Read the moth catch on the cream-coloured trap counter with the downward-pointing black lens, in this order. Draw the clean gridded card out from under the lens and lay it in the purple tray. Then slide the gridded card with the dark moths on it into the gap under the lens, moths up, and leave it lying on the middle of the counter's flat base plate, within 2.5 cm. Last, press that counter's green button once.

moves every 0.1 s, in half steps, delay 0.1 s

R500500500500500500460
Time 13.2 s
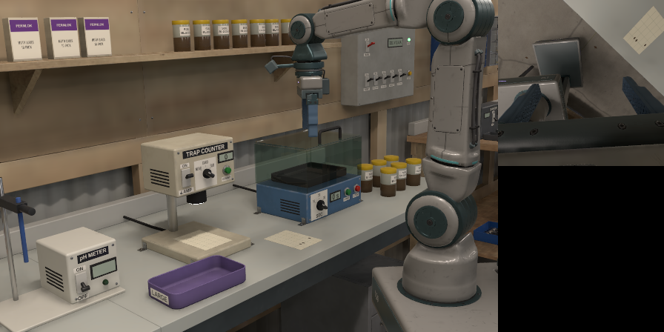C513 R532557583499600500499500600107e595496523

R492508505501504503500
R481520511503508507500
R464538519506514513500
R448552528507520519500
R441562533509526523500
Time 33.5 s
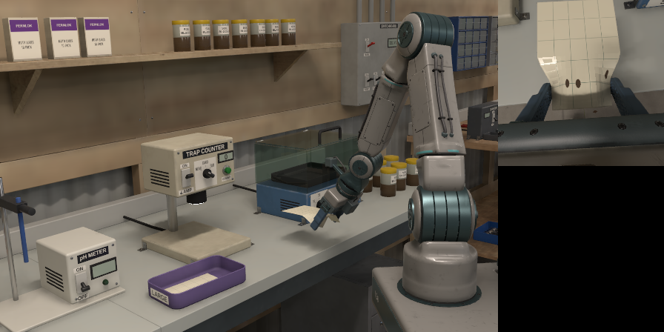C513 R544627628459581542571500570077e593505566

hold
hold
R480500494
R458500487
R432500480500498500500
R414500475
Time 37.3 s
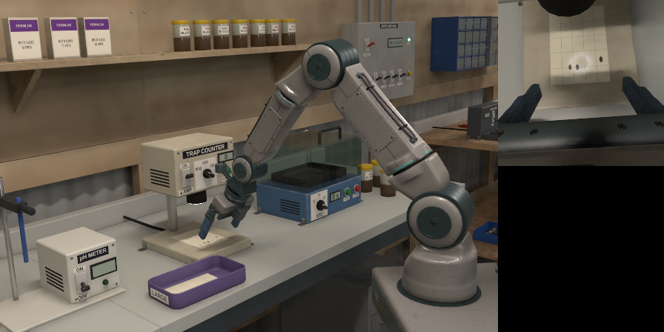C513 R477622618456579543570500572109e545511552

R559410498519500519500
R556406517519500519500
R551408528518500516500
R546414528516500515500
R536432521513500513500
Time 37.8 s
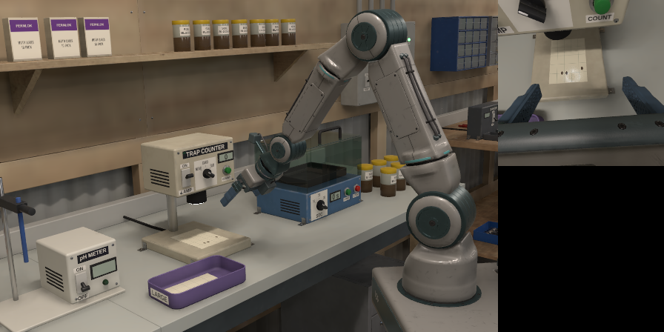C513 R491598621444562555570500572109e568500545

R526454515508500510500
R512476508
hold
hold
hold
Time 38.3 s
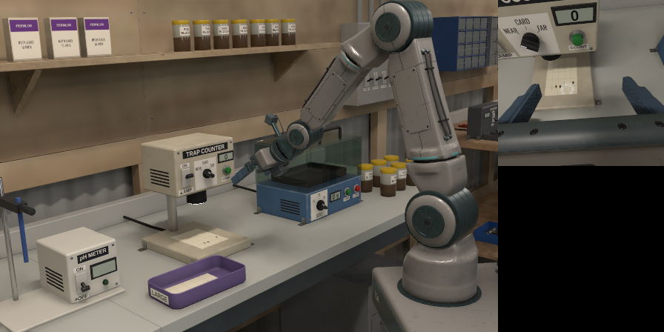C513 R495592623441557557569500572109e573499543

R490500512500500500460
R479500522500500500460
R474500526500500500460
R475498524500500500460
R476498525500500500460
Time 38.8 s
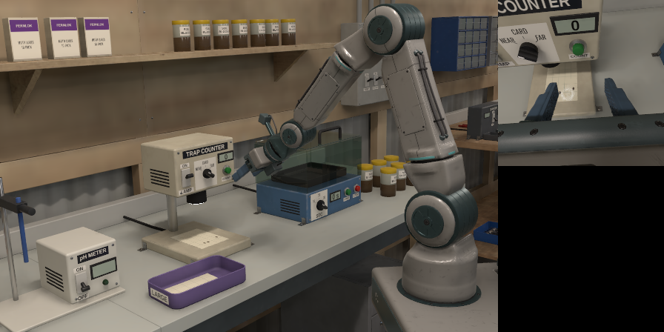C513 R490591628441558557569500572033e569500546

R474498526500500500467
R475500524
R479498522
R484500518
R487500513
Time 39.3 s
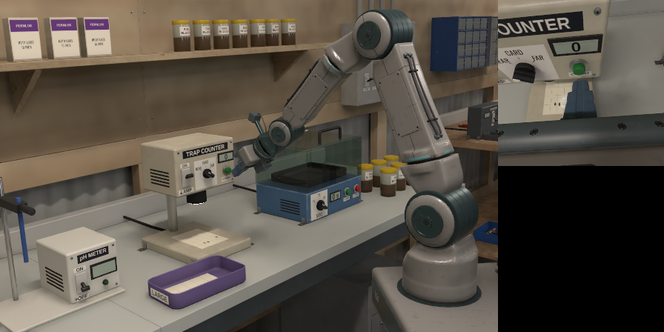C513 R483591634441558557569500572000e565503551

R489500510
R489500510
R491500511
R491500511
R492498509
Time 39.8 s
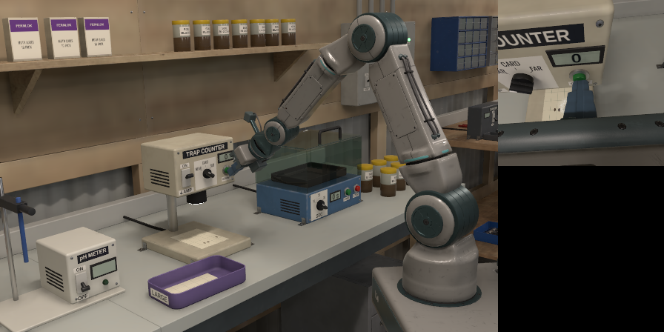C513 R481591636441558557569500572000e563504553

hold
hold
R508498491502500501540
R525498476502500501540
R544494457502500501540
R559492443500500500540
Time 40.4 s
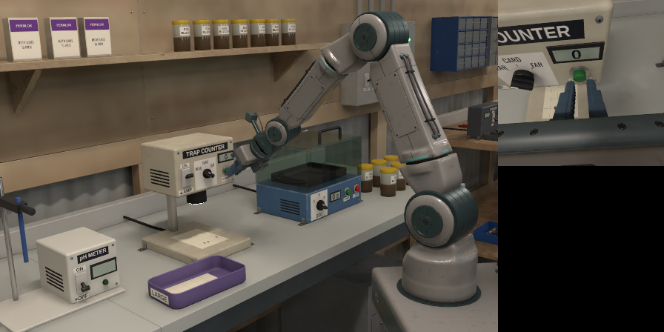C513 R485591633441558557569500572040e567502549

R562486438500500500540
R559484443500500500540
R545486456500500500530
R532490468
R515496484
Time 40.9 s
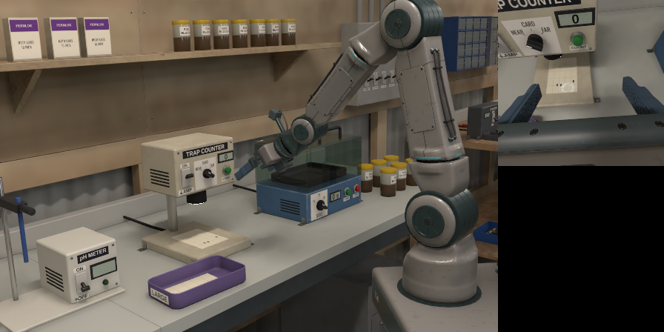C513 R499588619441557557569500572110e580497537

hold
hold
hold
hold
hold
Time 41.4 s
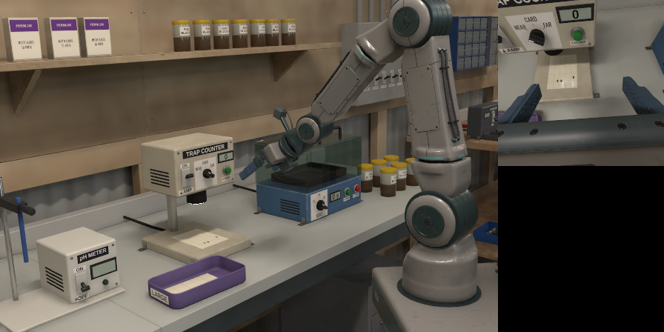C513 R500587617441557557569500572110e580497536

hold
hold
hold
hold
hold
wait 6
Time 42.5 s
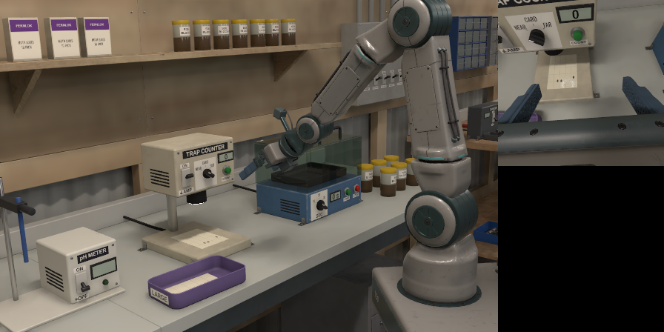C513 R500587618441557557569500572110e580497536

done
